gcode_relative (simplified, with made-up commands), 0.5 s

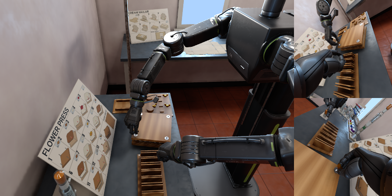R 573 115 83, 3 -1 -100, 38 93 1, 5, tips 13 30 104, 20 46 105, 5 49 106, -8 36 47, -19 35 43. L 454 310 123, 0 0 -100, -54 84 0, 0, tips 28 -66 79, 24 -93 101, 4 -33 54, -8 -32 50, -18 -31 46. Base. Camera 564 719 736, -6 -79 -61, -100 7 0

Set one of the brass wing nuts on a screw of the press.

T1 G91 G1 X-0.9 Y-0.2 Z-9.2 A-0.3 B-1.4 C-3.4 S0.0
